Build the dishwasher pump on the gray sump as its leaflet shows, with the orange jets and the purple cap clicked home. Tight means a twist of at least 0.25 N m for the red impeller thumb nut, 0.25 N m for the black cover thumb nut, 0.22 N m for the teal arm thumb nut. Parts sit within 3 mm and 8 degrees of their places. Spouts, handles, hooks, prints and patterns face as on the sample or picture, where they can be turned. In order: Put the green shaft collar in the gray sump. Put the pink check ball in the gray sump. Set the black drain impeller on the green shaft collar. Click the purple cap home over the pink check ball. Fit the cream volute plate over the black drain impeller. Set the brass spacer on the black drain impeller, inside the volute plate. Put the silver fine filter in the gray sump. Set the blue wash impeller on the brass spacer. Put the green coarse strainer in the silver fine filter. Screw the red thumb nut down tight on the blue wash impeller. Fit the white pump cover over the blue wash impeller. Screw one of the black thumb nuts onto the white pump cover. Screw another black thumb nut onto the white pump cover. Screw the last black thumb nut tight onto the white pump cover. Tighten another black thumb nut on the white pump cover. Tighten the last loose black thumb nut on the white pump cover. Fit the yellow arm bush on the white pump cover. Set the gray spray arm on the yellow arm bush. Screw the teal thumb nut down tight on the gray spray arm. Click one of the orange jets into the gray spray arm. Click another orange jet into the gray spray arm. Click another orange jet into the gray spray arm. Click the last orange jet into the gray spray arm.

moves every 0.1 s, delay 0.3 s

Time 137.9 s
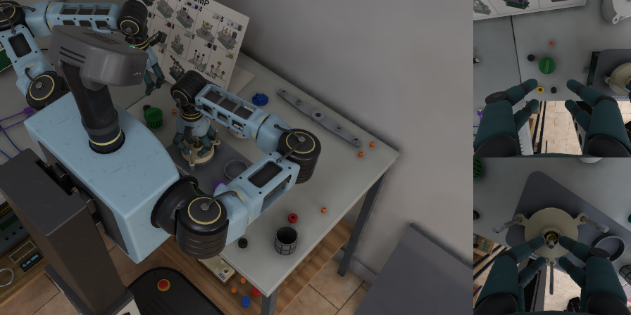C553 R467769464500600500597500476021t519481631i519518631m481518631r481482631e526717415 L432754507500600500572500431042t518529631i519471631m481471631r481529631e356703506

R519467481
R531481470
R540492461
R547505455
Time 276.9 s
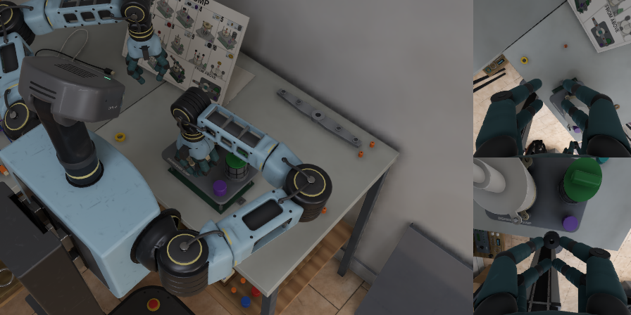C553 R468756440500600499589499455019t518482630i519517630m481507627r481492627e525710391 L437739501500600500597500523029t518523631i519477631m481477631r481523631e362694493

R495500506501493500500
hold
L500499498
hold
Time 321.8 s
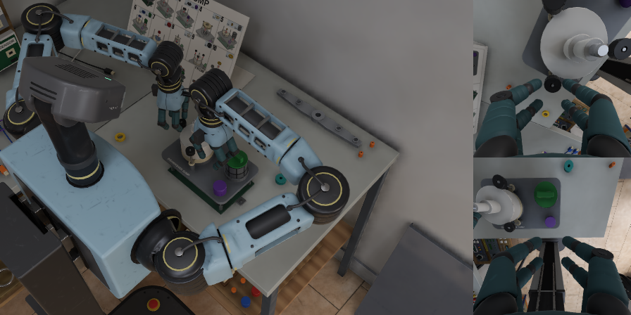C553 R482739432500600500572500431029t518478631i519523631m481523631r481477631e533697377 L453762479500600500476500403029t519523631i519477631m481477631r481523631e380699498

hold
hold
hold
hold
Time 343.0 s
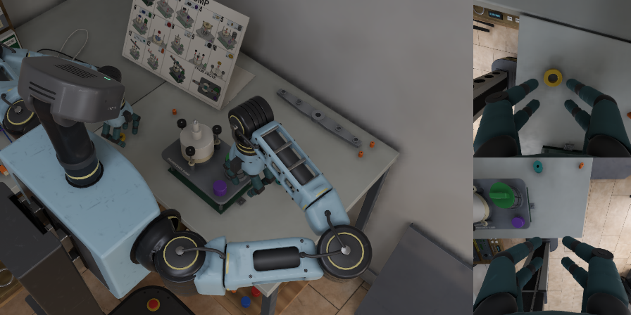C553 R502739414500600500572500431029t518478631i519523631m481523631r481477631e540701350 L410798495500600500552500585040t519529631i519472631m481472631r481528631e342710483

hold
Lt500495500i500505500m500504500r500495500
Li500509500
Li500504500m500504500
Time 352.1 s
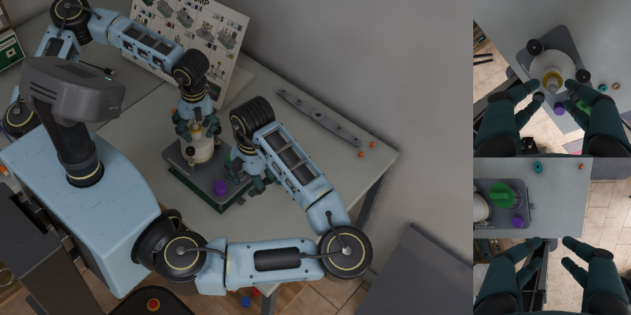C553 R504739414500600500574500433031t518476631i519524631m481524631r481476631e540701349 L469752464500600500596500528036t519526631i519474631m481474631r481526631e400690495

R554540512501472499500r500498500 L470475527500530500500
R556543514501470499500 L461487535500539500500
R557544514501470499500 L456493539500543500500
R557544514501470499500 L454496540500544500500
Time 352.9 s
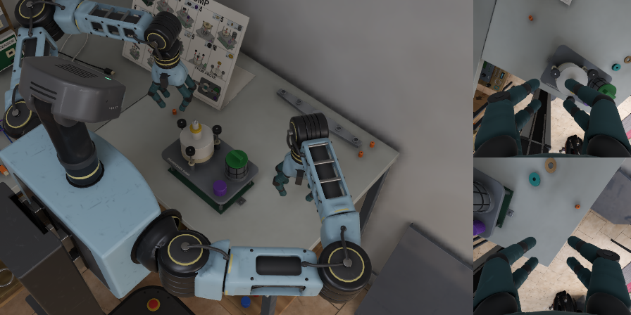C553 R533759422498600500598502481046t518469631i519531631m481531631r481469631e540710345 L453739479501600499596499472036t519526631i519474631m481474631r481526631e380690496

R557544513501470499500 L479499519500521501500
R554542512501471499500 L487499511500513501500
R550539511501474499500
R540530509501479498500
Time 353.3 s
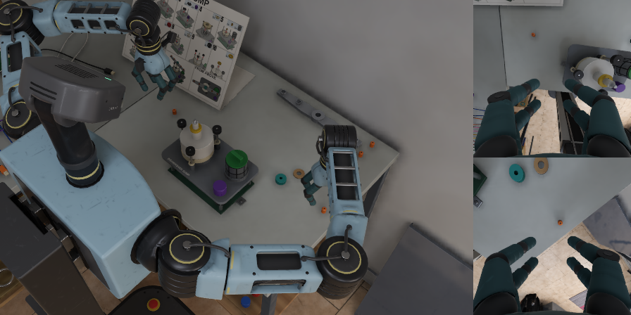C553 R554775426499600499599502517046t518469631i519531631m481531631r481469631e539716351 L442739490501600500576499435036t519526631i519474631m481474631r481526631e366695494

R529522506501484498500
R517513503
hold
hold
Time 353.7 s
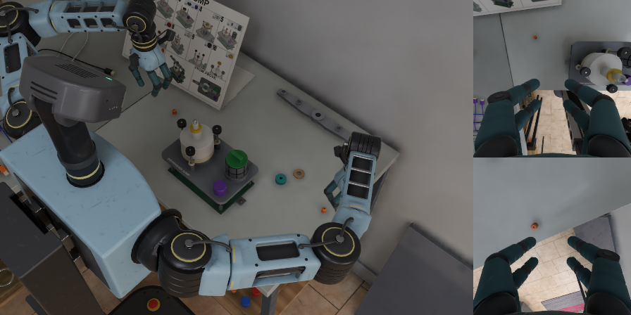C553 R568786429499600499591502541046t518469631i519531631m481531631r481469631e538719360 L440739491500600500572500431036t519526631i519474631m481474631r481526631e364695494

R500500500
hold
hold
B503501504
B511503517
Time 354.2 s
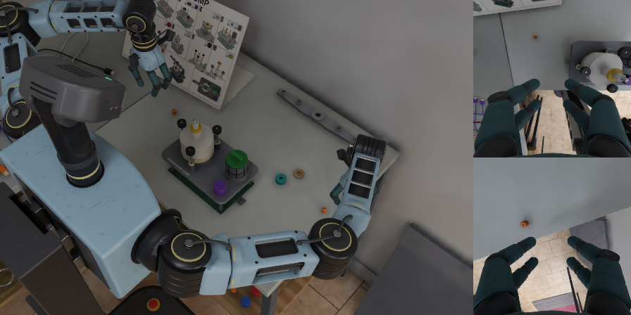C553 R570788430500600500589500545046t518469631i519531631m481531631r481469631e537720362 L440739491500600500573500431036t519526631i519474631m481474631r481526631e364695494

B523507534
B535512551
B543515562
B547517568
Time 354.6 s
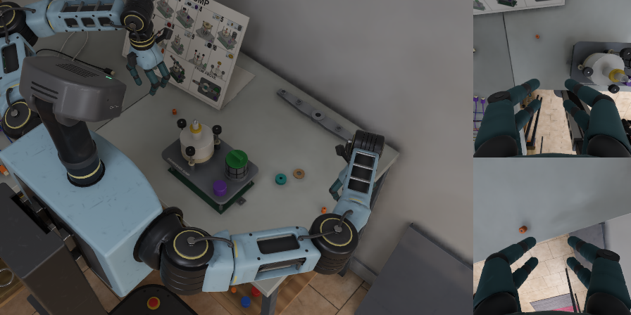C553 R570787440500600501587500549046t518469631i519531631m481531631r481469631e540720371 L437738495500600500576500435036t519526631i519474631m481474631r481526631e361695496

B546516568
B542515563
B534512552
B524508536
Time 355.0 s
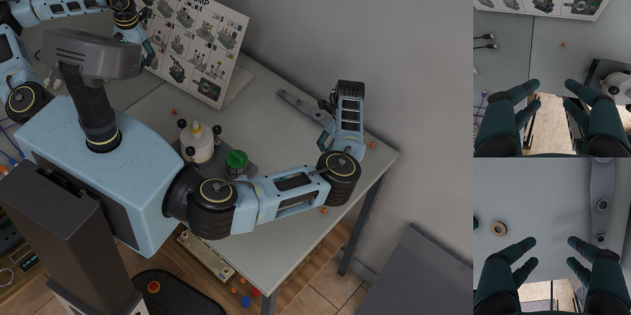C553 R563788487500600500577501564046t518469631i519531631m481531631r481469631e546720413 L422739517500600499587500450036t519526631i519474631m481474631r481526631e347695502

B512504518
hold
L502498495
hold
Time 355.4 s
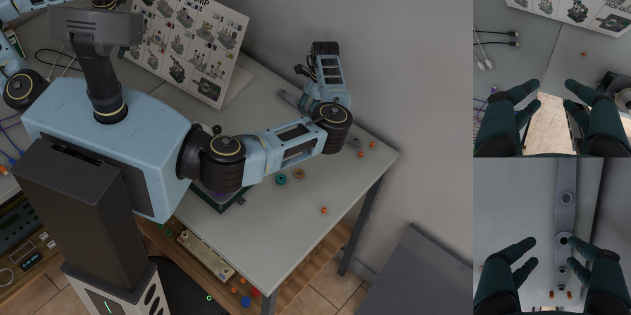C553 R554788513500600499569500572046t518469631i519531631m481531631r481469631e546720435 L410739527500600499592499460036t519526631i519474631m481474631r481526631e338695503

hold
hold
hold
hold
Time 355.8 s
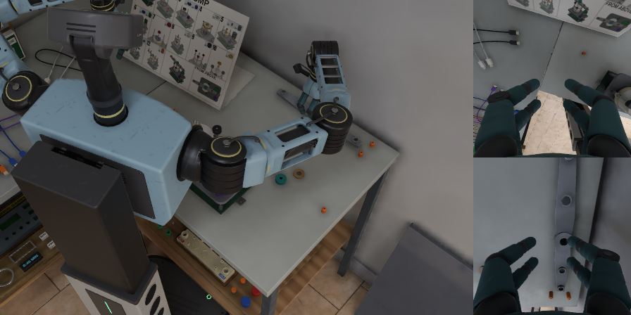C553 R554787512500600500569500572046t518469631i519531631m481531631r481469631e546720437 L411739525500600500592500460036t519526631i519474631m481474631r481526631e338695503

hold
hold
hold
hold
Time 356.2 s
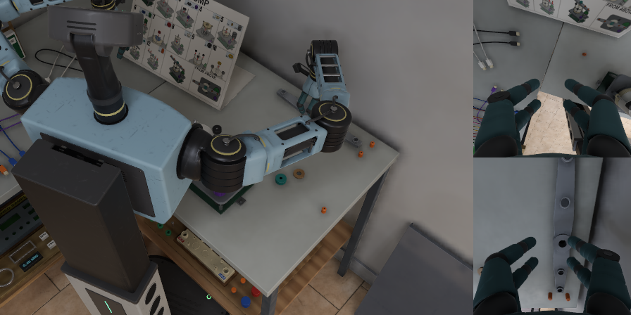C553 R554788513500600500569500572046t518469631i519531631m481531631r481469631e546720437 L410739526500600500592500460036t519526631i519474631m481474631r481526631e338695503

R504505502
R509511505500501500500
R513518507
R514522508
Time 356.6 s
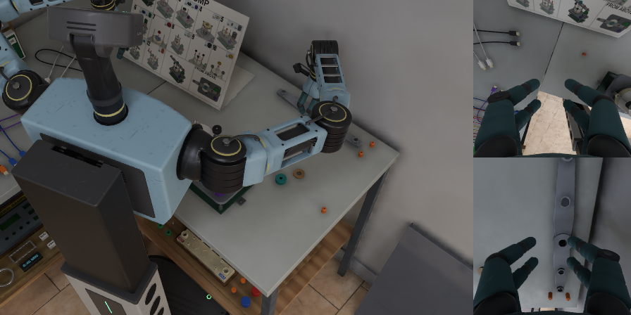C553 R554788513500600500569500572046t518469631i519531631m481531631r481469631e546720437 L410739526500600500592500460036t519526631i519474631m481474631r481526631e338695503

R511522506500501499500
R506520503
R502518500
R500516499
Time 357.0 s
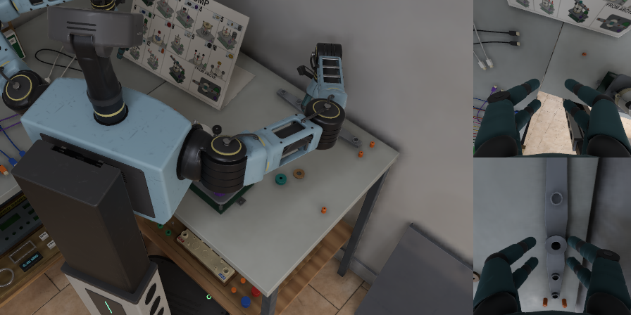C553 R558794515499600499570501572046t518469631i519531631m481531631r481469631e542723442 L411739526500600500592500460036t519526631i519474631m481474631r481526631e338695503

hold
R500505499
hold
Rt500506500i500494500m500494500r500506500
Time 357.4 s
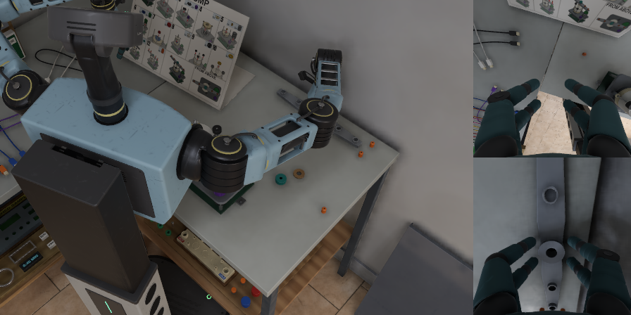C553 R559800516500600499570500571046t518469631i519531631m481531631r481469631e540725444 L410739526500600500592500460036t519526631i519474631m481474631r481526631e338695503

Rt500504500i500498500m500497500r500502500
Rt500504500i500492499m500493499r500507499
Rt500508499i500486497m500487498r500513497
Rt500511497i500482495m500483496r500518495
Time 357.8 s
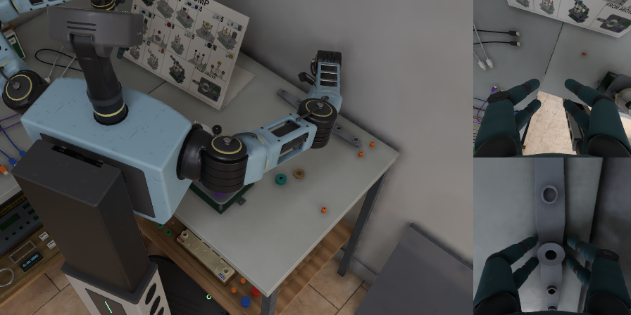C553 R559800516500600500570500571039t518472631i519528631m481529631r481472631e540725444 L410739526500600500592500460036t519526631i519474631m481474631r481526631e338695503

Rm500486496
hold
Rr500514496
hold
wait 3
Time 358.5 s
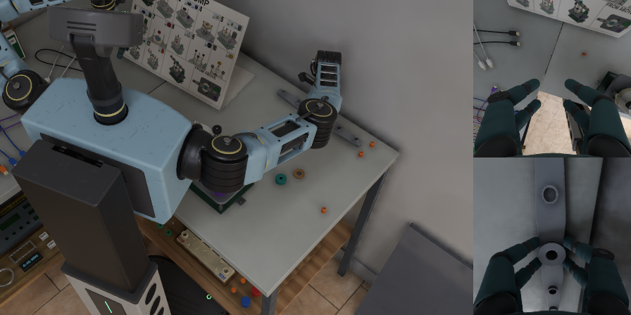C553 R559800516500600500570500571029t518476630i519522630m481523630r481477630e540725444 L410739526500600500592500460036t519526631i519474631m481474631r481526631e338695503

hold
R500498498
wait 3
R497489497
R492478495
R481468488
R468462480
R457459473
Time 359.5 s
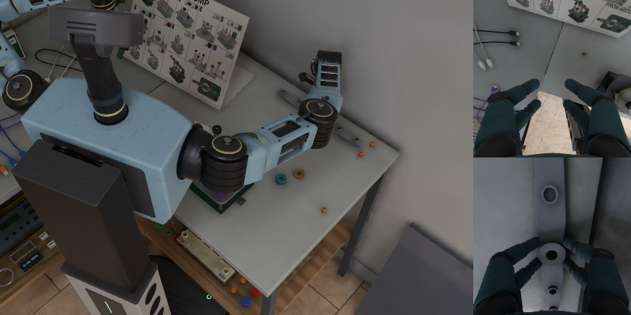C553 R559799516500600500570500571029t518476630i519522630m481523630r481477630e541724443 L411739526500600500592500460036t519526631i519474631m481474631r481526631e338695503

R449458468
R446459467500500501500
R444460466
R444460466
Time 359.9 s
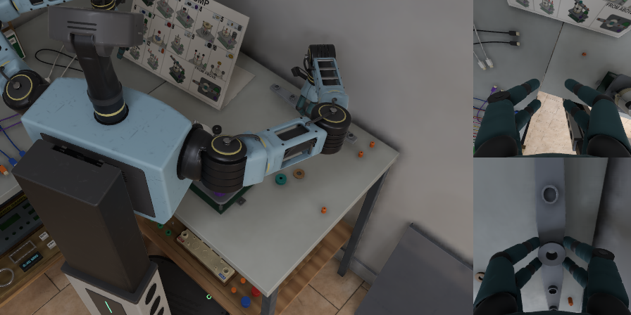C553 R549788510501600500570499571029t518476630i519522630m481523630r481477630e548719433 L411739526500600499592500460036t519526631i519474631m481474631r481526631e338695503

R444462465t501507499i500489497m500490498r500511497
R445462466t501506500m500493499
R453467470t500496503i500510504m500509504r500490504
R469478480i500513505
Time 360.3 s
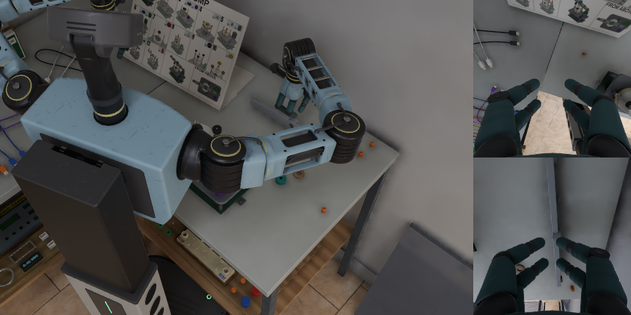C553 R532775500501600501570499571011t518483628i519511627m481512627r481489627e552715425 L410739526500600499592500460036t519526631i519474631m481474631r481526631e338695503

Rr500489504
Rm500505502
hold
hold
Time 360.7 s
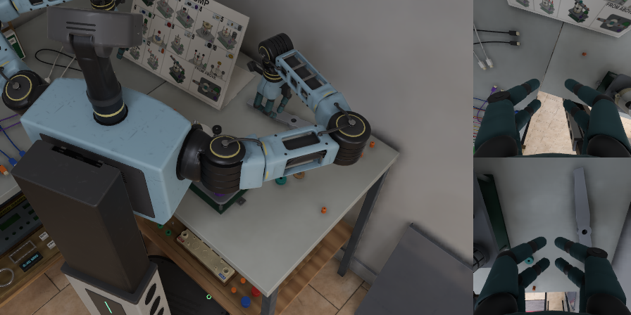C553 R519766492501600501570499571015t519483630i519514629m481515629r481486629e553713424 L410739526500600500592500460036t519526631i519474631m481474631r481526631e338695503

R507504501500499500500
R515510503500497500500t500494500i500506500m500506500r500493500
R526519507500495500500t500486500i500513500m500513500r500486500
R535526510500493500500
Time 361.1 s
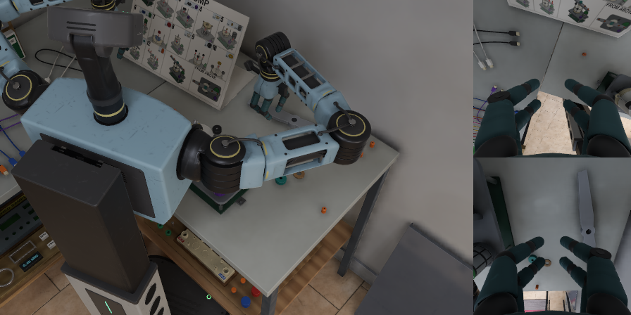C553 R518765492500600500570500571023t518481631i519520631m481520631r481481631e553713424 L411739526500600500592500460036t519526631i519474631m481474631r481526631e338695503

R544532512500491500500
R549535513501490500500i500504500
R551537514501489499500
R551537514501489499500m500501500
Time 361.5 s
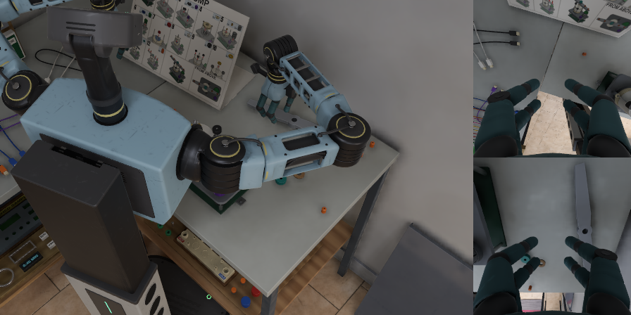C553 R526771494500600500566500575046t518468631i519530631m481530631r481469631e553715423 L410739526500600500592500460036t519526631i519474631m481474631r481526631e338695503

R548534513501490499500
R543531512501491499500
R534524509501493499500
R524518506500495499500
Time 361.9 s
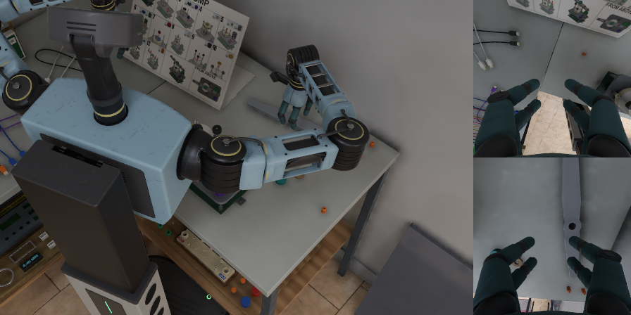C553 R541783499499600500557501582050t518467631i519533631m481532631r481467631e552719424 L411739526500600500592500460036t519526631i519474631m481474631r481526631e338695503

R514510503
hold
hold
hold
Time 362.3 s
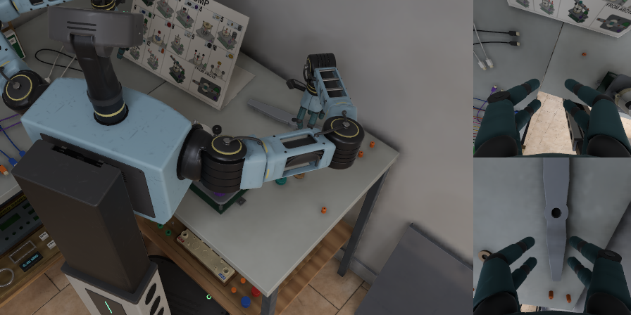C553 R552791502500600499551501586050t518467631i519533631m481533631r481467631e551721427 L411739526500600500592500460036t519526631i519474631m481474631r481526631e338695503

hold
R501505499501501500500
R501512500
R501516499501502500500
R500517499
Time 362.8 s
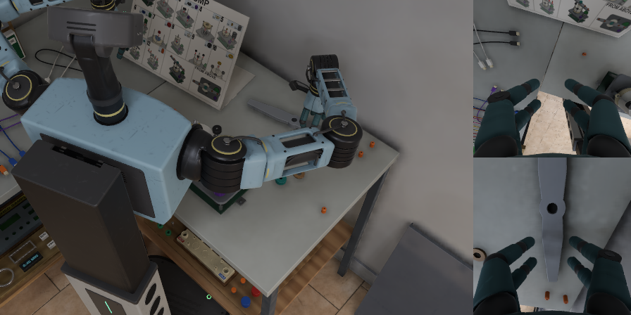C553 R553792502500600500550500587050t518467631i519533631m481533631r481467631e551721427 L410739526500600500592500460036t519526631i519474631m481474631r481526631e338695503

R500516499
R500513499
R499509499
hold
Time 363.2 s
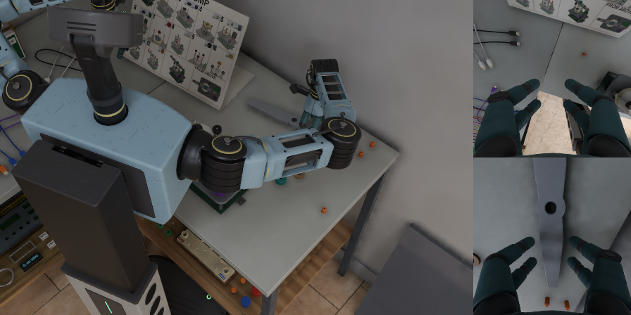C553 R554796502500600500552500586050t518467631i519533631m481533631r481467631e550723428 L411739526500600500592500460036t519526631i519474631m481474631r481526631e338695503

hold
Rt500506500i500494500m500494500r500506500
R500499499t500512500i500488500m500488500r500512500
Rt500512500i500488500m500488500r500512500
